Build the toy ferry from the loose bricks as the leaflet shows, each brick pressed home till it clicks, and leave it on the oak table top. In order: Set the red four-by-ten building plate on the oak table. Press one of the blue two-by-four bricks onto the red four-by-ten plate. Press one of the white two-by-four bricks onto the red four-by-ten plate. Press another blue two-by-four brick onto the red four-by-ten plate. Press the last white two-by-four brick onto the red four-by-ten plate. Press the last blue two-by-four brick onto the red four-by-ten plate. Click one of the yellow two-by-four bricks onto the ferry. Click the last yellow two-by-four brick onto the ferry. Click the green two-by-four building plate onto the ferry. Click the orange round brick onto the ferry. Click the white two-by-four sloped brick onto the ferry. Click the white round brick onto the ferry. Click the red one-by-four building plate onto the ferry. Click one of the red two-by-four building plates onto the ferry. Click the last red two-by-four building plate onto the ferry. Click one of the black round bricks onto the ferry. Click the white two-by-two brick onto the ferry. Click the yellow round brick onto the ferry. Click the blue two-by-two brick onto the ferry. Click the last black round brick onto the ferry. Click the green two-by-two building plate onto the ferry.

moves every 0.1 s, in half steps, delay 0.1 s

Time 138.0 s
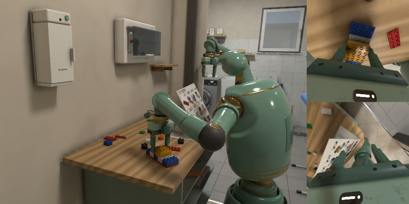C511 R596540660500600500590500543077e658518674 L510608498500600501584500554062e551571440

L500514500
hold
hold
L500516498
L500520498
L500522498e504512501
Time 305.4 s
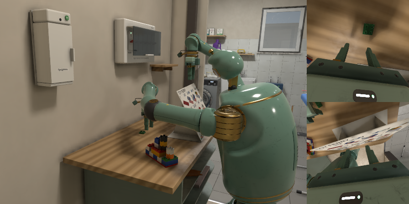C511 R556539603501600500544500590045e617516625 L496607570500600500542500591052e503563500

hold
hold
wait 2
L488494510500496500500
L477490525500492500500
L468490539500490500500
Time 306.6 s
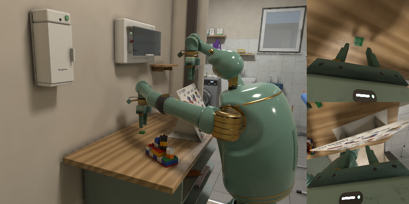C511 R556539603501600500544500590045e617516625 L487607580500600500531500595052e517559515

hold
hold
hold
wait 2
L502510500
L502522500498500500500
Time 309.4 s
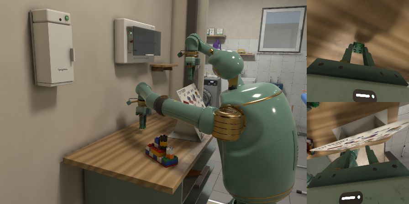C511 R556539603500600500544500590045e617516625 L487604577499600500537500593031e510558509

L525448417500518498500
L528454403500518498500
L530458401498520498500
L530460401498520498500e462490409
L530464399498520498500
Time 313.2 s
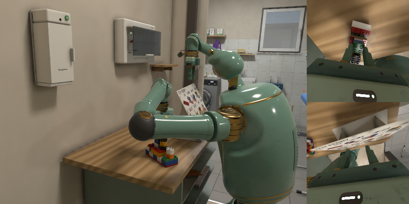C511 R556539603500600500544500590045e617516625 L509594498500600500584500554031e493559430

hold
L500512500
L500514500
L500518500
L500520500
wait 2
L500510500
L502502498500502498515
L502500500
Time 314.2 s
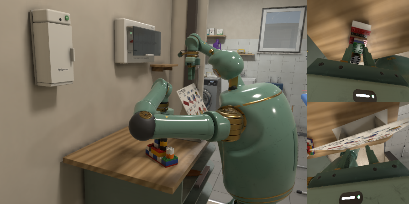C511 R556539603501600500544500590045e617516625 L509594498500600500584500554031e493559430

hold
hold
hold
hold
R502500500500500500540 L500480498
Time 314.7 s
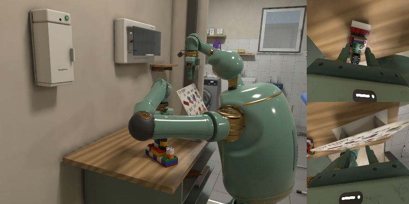C511 R556539603501600500544500590045e617516625 L509594498501600500585499553046e493559430

R502500500500500500540 L500460496
R502498500500500500540 L497450480
R500498498500500500525 L492452456
L487468428
L482486407
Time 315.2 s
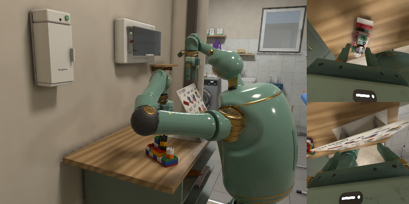C511 R556539603501600500544500590110e617516625 L507583489501600501585499553046e498553421

R502500500 L482498397
L482504397498500502500
L482504399
L482504397498500500540
L480504397498498500540
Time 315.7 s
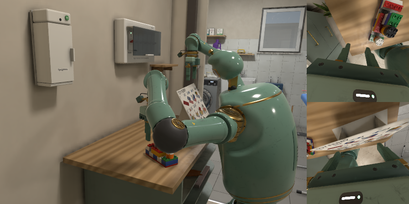C511 R556539603501600500544500590110e617516625 L502584461500600501585499553060e517557395

L480506397498498500540
L482506397498500500524
L482508399
L482516405e573512467
L485524415e567494475
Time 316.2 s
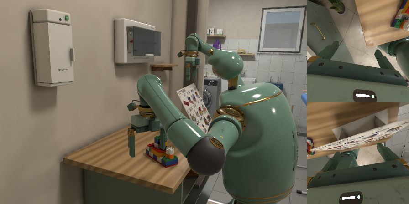C511 R556539603501600500545500590110e617516625 L497586434500600502584499554110e537563383

L490528442e547492484
L495528472496500502500
L498518490
L500506496
hold
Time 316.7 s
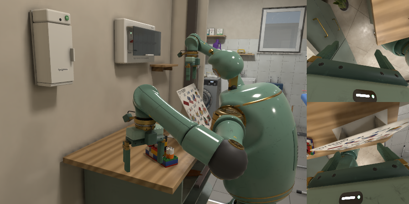C511 R556539603501600500544500590110e617516625 L495592426500600500584500554110e545562380

hold
hold
hold
hold
hold
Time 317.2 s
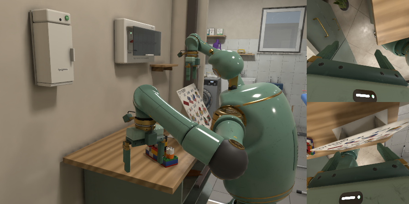C511 R556539603501600500544500590110e617516625 L495592426500600500584500554110e545562380

hold
hold
hold
hold
hold
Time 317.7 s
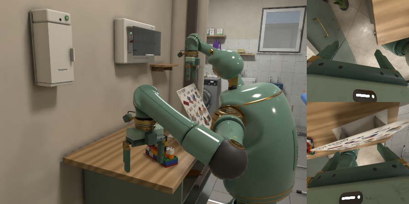C511 R556539603501600500544500590110e617516625 L495592426500600500584500554110e545562380

done
